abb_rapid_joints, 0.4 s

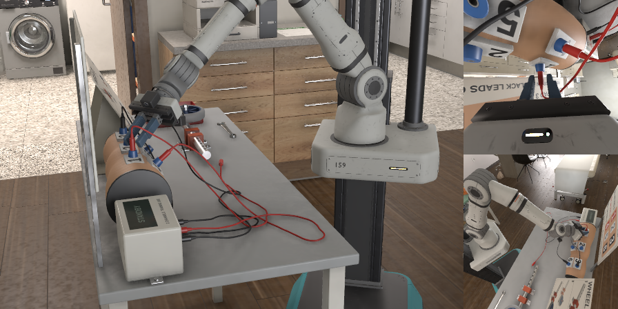R joints 50 32 102 104 30 53, 586 -466 182, 83 -24 -51, 27 96 -2, 24. Torso joints 434. Base. Camera 1863 97 624, -91 -24 -33, -25 97 -3
MoveAbsJ [50.3,31.7,102.0,104.2,29.8,53.2], vmax, fine, tool0;
g_MoveTo 24.2;
Set_torso [434.1];
Set_base [0.0,0.0,0.0];

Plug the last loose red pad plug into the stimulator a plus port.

MoveAbsJ [53.0,25.0,106.1,82.4,29.2,69.8], vmax, fine, tool0;
g_MoveTo 27.2;
Set_base [0.1,0.0,0.0];
